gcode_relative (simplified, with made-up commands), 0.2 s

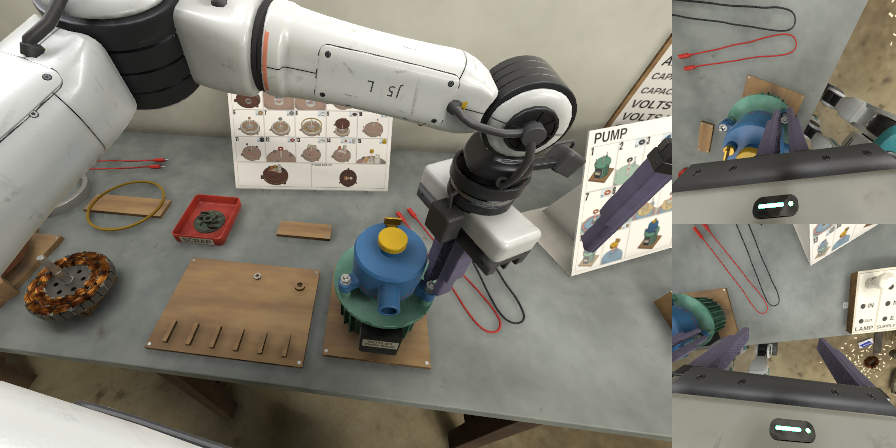R 441 -287 278, 0 0 -100, -11 -99 0, 128. L 406 -61 185, 0 0 -100, -80 -60 0, 12. Base. Head 15 48. Camera 146 21 560, 65 17 -74, 26 -97 0

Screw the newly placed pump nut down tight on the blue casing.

T2 G91 G1 X-3.2 Y-1.0 Z-0.2 A0.0 B0.0 C-21.4 S0.0
